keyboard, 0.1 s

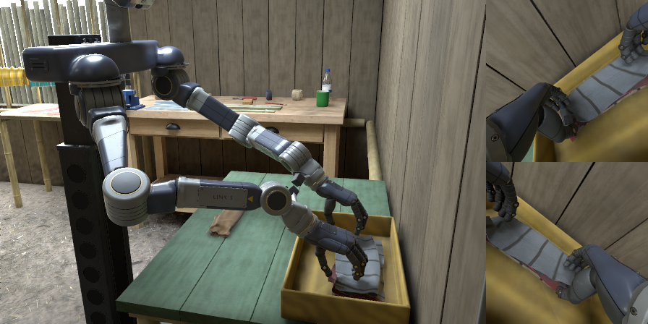R 210 523 821, 19 98 4, 97 -19 -17, 43, tips 15 18 124, 21 76 125, 4 75 125, -12 76 122, -28 77 109. L 262 517 1004, 14 98 -13, -92 18 34, 42, tips 15 -18 124, 21 -75 125, 4 -75 125, -13 -76 122, -28 -78 109. Base. Camera 580, -1 30 95, 100 2 0

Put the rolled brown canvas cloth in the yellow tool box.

R> a3 r1 w1 j1 L> a3 w2 x1
